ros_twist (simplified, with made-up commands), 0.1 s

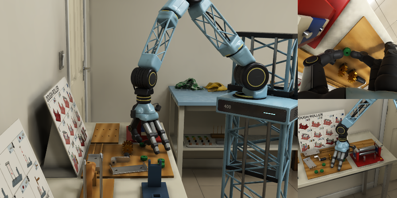R 619 -220 887, 0 0 -100, 15 99 0, 18, tips 0 -23 158, 30 112 167, 0 18 160, -30 112 167. Base. Camera 1805 712 1404, -78 -59 -21, -61 79 2

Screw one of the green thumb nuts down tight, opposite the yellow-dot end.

twist: {linear: {x: 0.000, y: -0.002, z: 0.013}, angular: {x: 0.00, y: 0.00, z: 0.00}}
gripper: {position: 0.003}
thumb: {thumb_x: 0.000, thumb_y: 0.000, thumb_z: 0.000}
index: {index_x: 0.000, index_y: -0.025, index_z: 0.019}
middle: {middle_x: 0.000, middle_y: 0.000, middle_z: 0.000}
ring: {ring_x: 0.000, ring_y: -0.021, ring_z: 0.017}
cmd_vel: {linear: {x: 0.000, y: 0.000}, angular: {z: 0.00}}
